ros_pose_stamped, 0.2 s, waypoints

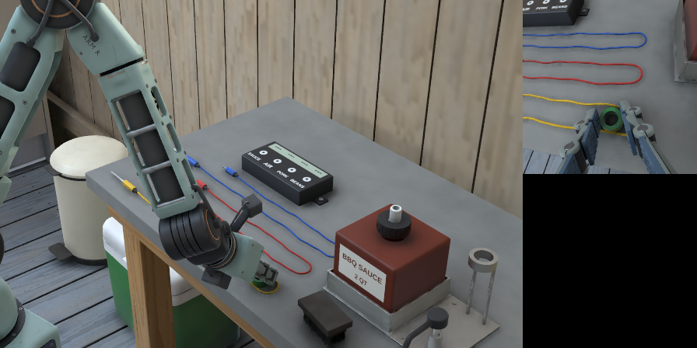R 423 -218 27, 67 9 -73, 13 -99 0, 29. Base. Camera -431 -840 879, 69 50 -53, 58 -81 0
pose: {position: {x: 0.4226, y: -0.2183, z: 0.0270}, orientation: {x: -0.929, y: -0.059, z: -0.364, w: 0.024}}
gripper: {position: 0.0289}
base: {forward: 0.0000, left: 0.0000, turn_left: 0.000}

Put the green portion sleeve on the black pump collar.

pose: {position: {x: 0.4226, y: -0.2183, z: 0.0271}, orientation: {x: -0.929, y: -0.059, z: -0.365, w: 0.024}}
gripper: {position: 0.0230}
